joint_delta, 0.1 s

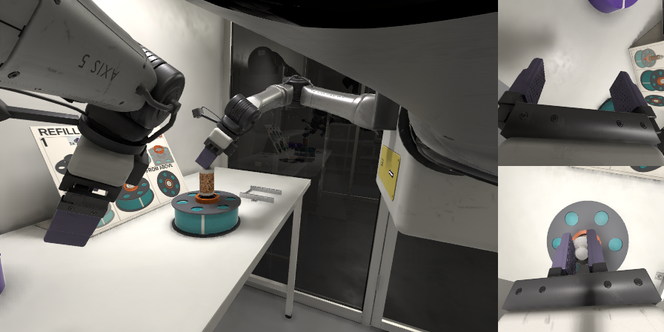R joints 108 30 -110 117 -118 61 78, 531 -58 182, 56 19 -80, 34 -94 1, 19. L joints 106 70 -104 133 -117 79 118, 466 321 190, 53 11 -84, 68 -65 34, 94. Torso joints 468. Base. Camera 160 498 304, 38 -90 -19, -92 -39 4

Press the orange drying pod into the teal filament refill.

R486499496502481499510481 B500500500
